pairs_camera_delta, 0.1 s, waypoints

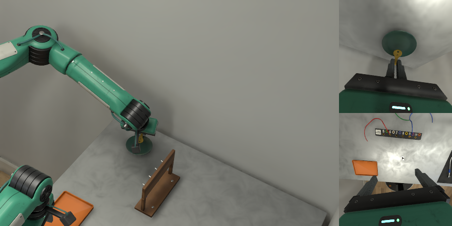R -316 301 1364, -9 70 71, -25 67 -70, 110. L -91 61 1887, 5 27 96, -97 -21 11, 7. Base. Camera 1438, 8 -70 -71

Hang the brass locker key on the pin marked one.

R: position x=+0 y=+0 z=+0 rotation rx=+0.0 ry=+0.1 rz=-0.1 | L: position x=+2 y=-12 z=-18 rotation rx=-2.4 ry=+1.1 rz=-4.2 grip=-7 | base forward=+0 left=+0 turn_left=+0.0
